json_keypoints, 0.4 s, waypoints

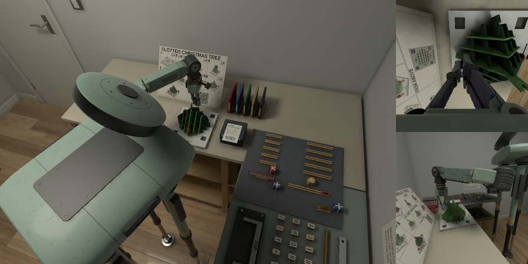R 646 212 118, 0 -1 -100, -94 -34 0, 2. Base. Camera -85 -499 1097, 45 45 -77, 63 -77 -9
{"arm": {"points": [645.9, 212.7, 237.5, 656.3, 215.7, 117.5, 635.1, 208.1, 117.6]}, "base": [0.0, 0.0, 0.000]}

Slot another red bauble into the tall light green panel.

{"arm": {"points": [645.7, 213.0, 233.1, 655.2, 215.9, 113.1, 636.4, 209.1, 113.1]}, "base": [0.2, 0.0, 0.000]}
